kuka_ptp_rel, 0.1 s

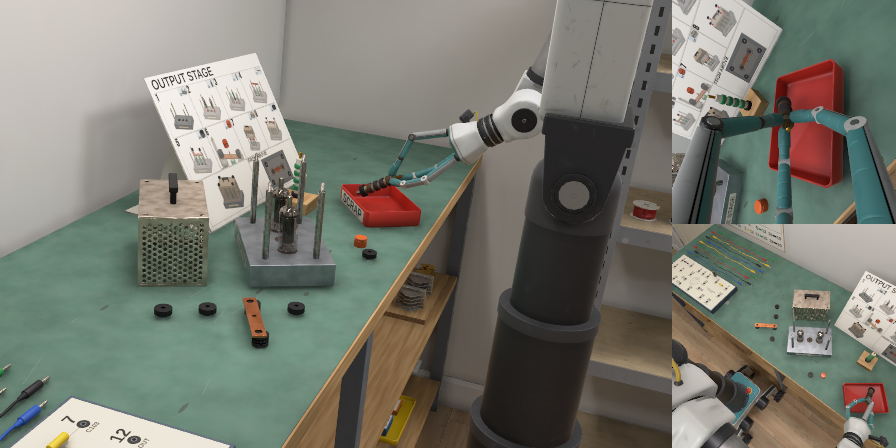R joints 46 94 -118 87 -98 -37 9, 346 -609 84, 81 -3 -58, -58 2 -81, 9, tips 0 -7 198, 12 8 199, -10 7 199. Torso joints 541. Base. Camera 8 906 560, 27 -89 -36, -94 -32 9

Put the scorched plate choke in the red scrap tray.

PTP_REL {A1 -0.45, A2 -0.85, A3 -0.33, A4 -0.71, A5 0.62, A6 -0.73, A7 -0.15}
GRIP(25.4)
SET_thumb({thumb_x 0.0, thumb_y -2.1, thumb_z 0.8})
SET_index({index_x -1.0, index_y 1.8, index_z 0.1})
